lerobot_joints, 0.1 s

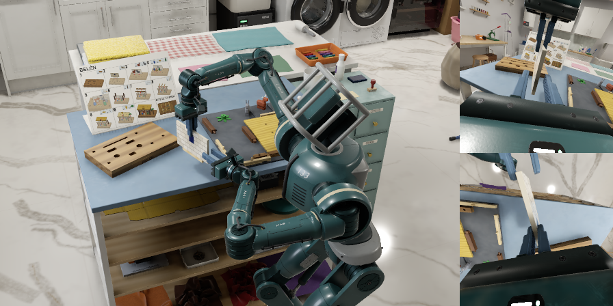R joints -23 136 35 94 -48 89 -92, 429 -305 219, 0 1 -100, 86 50 1, 7. L joints 86 8 -93 119 -7 -52 -89, 378 -214 177, 52 -86 1, -86 -52 -1, 30. Torso joints 312. Base. Camera 591 1349 1225, -15 -82 -55, -98 18 0
{"right_j1.pos": -23.0, "right_j2.pos": 136.4, "right_j3.pos": 35.2, "right_j4.pos": 94.4, "right_j5.pos": -47.8, "right_j6.pos": 89.4, "right_j7.pos": -92.1, "right_grip.pos": 7, "left_j1.pos": 85.7, "left_j2.pos": 7.9, "left_j3.pos": -93.0, "left_j4.pos": 118.5, "left_j5.pos": -6.8, "left_j6.pos": -51.9, "left_j7.pos": -89.0, "left_grip.pos": 28, "t1.pos": 312.3, "forward.pos": 0.0, "left.pos": 0.0, "turn_left.pos": 0.0}

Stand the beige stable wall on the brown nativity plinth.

{"right_j1.pos": -23.0, "right_j2.pos": 136.4, "right_j3.pos": 35.3, "right_j4.pos": 94.4, "right_j5.pos": -47.8, "right_j6.pos": 89.4, "right_j7.pos": -92.1, "right_grip.pos": 0, "left_j1.pos": 85.5, "left_j2.pos": 12.6, "left_j3.pos": -93.2, "left_j4.pos": 125.4, "left_j5.pos": -7.0, "left_j6.pos": -58.9, "left_j7.pos": -89.5, "left_grip.pos": 28, "t1.pos": 312.3, "forward.pos": 0.2, "left.pos": 0.3, "turn_left.pos": 0.0}
